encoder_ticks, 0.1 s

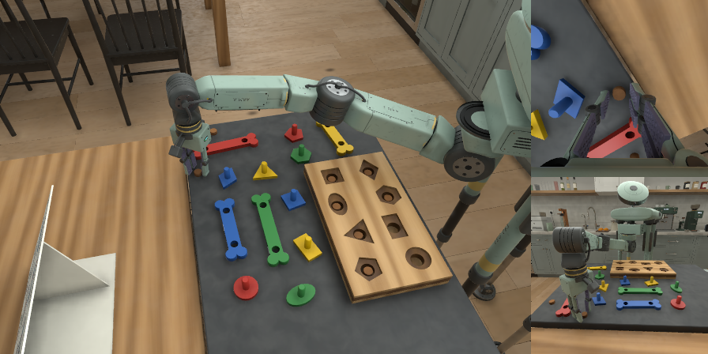R joints 10 103 -88 37 -84 102 -52, 904 111 24, 0 0 -100, 99 -17 0, 32. Torso joints 455. Base. Camera 555 788 822, 15 -64 -75, -98 -22 -1
2160,3217,1050,2472,1092,3203,1458,32,455,0,0,2048

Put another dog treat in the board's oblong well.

2159,3217,1050,2470,1091,3203,1456,18,455,0,0,2048
